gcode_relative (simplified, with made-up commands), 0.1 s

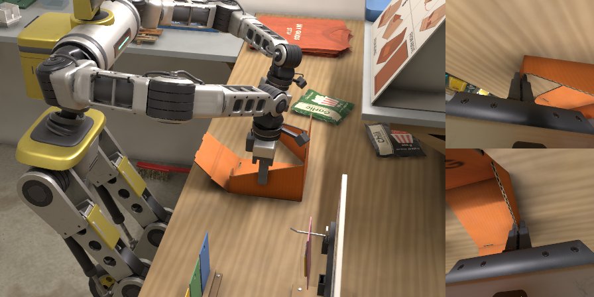R 477 -114 57, -4 0 -100, 2 -100 0, 2. L 438 160 39, -25 -14 -96, 52 -86 0, 2. Base. Camera 631 -1392 950, -16 83 -53, 98 20 1

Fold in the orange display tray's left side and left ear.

T1 G91 G1 X0.0 Y0.0 Z0.0 A0.0 B0.0 C0.0 S0.0
T2 G91 G1 X-4.5 Y-10.3 Z0.1 A0.1 B0.0 C7.3 S0.2
